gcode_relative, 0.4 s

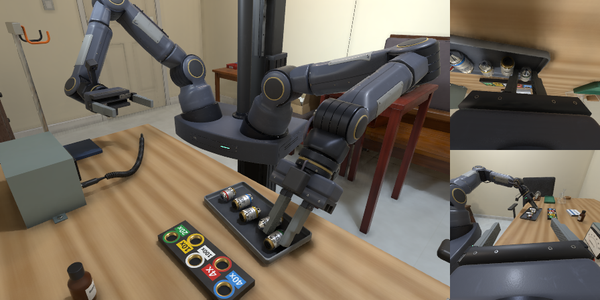R 445 -44 150, -4 100 -7, 100 4 7, 110. L 513 420 24, 61 -16 -78, 25 97 0, 27. Camera 861 565 370, -72 -53 -45, -59 81 -1

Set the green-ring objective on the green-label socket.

T2 G91 G1 X-0.1 Y0.0 Z-2.7 A0.0 B0.0 C0.0 S0.0
